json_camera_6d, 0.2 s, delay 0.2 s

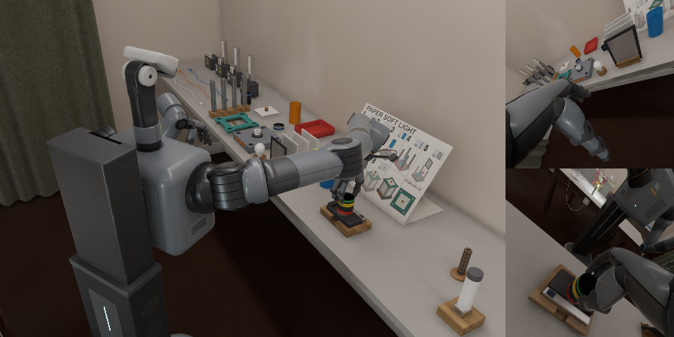R 313 90 1411, 0 86 52, -87 26 -42, 45, tips 17 17 124, 26 78 125, 6 78 124, -13 40 63. L -203 -77 1569, 0 86 51, -55 43 -72, 96, tips 17 13 122, 29 -106 123, 6 -107 125, -18 -107 121. Base. Camera 902, 0 -86 -51
{"right": {"position": [0.313, 0.090, 1.411], "rotation": [0.497, 0.449, -0.742, -0.868, 0.259, -0.425], "gripper": 0.045, "thumb": [0.017, 0.017, 0.124], "index": [0.026, 0.078, 0.125], "middle": [0.006, 0.078, 0.124], "ring": [-0.013, 0.040, 0.063]}, "left": {"position": [-0.203, -0.077, 1.569], "rotation": [0.836, 0.277, -0.474, -0.549, 0.426, -0.719], "gripper": 0.096, "thumb": [0.017, 0.013, 0.122], "index": [0.029, -0.106, 0.123], "middle": [0.006, -0.107, 0.125], "ring": [-0.018, -0.107, 0.121]}, "base": [0.000, 0.000, 0.000]}

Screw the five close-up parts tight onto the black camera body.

{"right": {"position": [0.315, 0.090, 1.412], "rotation": [-0.302, 0.502, -0.810, -0.953, -0.153, 0.261], "gripper": 0.030, "thumb": [0.018, 0.030, 0.122], "index": [0.025, 0.070, 0.124], "middle": [0.006, 0.070, 0.123], "ring": [-0.013, 0.040, 0.059]}, "left": {"position": [-0.203, -0.077, 1.569], "rotation": [0.836, 0.277, -0.473, -0.549, 0.426, -0.719], "gripper": 0.096, "thumb": [0.017, 0.013, 0.122], "index": [0.029, -0.106, 0.123], "middle": [0.006, -0.107, 0.125], "ring": [-0.018, -0.107, 0.121]}, "base": [0.000, 0.000, 0.000]}
